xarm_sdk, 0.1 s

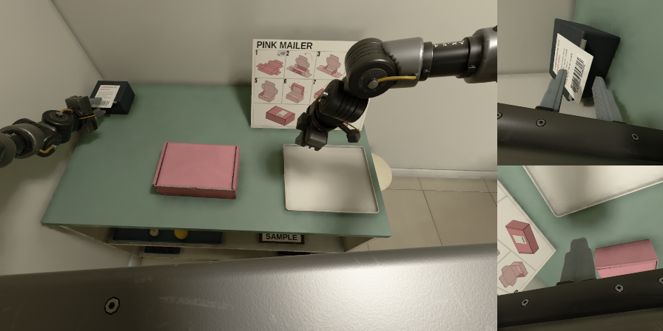R 506 -176 171, 23 21 -95, -95 27 -17, 0. L 761 494 86, 86 -9 -50, -50 5 -86, 36. Base. Camera 117 -4 729, 49 -3 -87, -6 -100 0
right.set_servo_cartesian([506.3, -175.7, 170.9, -170.1, 14.9, -103.6])
right.set_gripper_position(0)
left.set_servo_cartesian([760.9, 494.2, 86.0, -120.2, -0.2, -96.1])
left.set_gripper_position(278)
base.move(0.0, 0.0, 0.0)

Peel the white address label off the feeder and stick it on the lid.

right.set_servo_cartesian([506.0, -175.7, 171.1, -170.1, 14.9, -103.6])
right.set_gripper_position(1)
left.set_servo_cartesian([769.5, 493.4, 84.8, -119.8, -0.1, -95.7])
base.move(-0.1, 0.0, 0.0)
